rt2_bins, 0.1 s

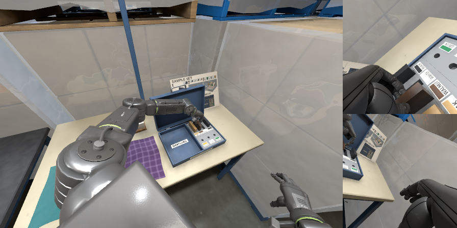R 447 -141 1003, 37 12 -92, 87 31 39, 81, tips 13 -10 103, 18 89 104, 3 90 105, -11 90 102, -24 88 86. L 622 288 899, 1 -3 -100, -94 34 -2, 11, tips 12 -28 104, 19 -51 105, 5 -52 105, -9 -36 47, -18 -35 43. Base. Head 43 44. Camera 113 57 1492, 52 49 -70, 69 -73 0

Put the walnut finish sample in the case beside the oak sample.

0 128 128 128 128 128 128 0 128 128 128 128 128 128 128 128 128 128 128 128 128 128 128 128 128 126 128 128 128 255 128 128 128 128 128 128 128 128 128 128 128 128 128 128 128 128 128 128 128 128
